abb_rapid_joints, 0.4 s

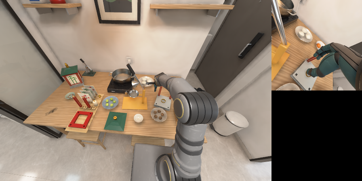R joints -9 20 -1 99 -24 26 36, 573 56 258, 1 1 -100, 99 -17 1, 40, tips 13 13 105, 20 65 106, 5 66 105. Torso joints 565. Base. Head 6 46. Camera 20 167 788, 69 7 -72, 10 -100 0
MoveAbsJ [-8.7,20.3,-0.5,99.3,-23.7,26.1,36.2], vmax, fine, tool0;
g_MoveTo 39.8;
Set_thumb [12.9,13.2,104.6];
Set_index [19.9,65.3,105.6];
Set_middle [5.2,66.0,105.5];
Set_torso [564.6];
Set_base [0.0,0.0,0.0];
Set_head [5.7,45.9];

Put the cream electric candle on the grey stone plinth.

MoveAbsJ [-23.4,9.4,-0.6,112.9,-35.5,28.8,55.4], vmax, fine, tool0;
g_MoveTo 40.2;
Set_thumb [13.1,13.1,104.6];
Set_middle [5.2,66.1,105.4];
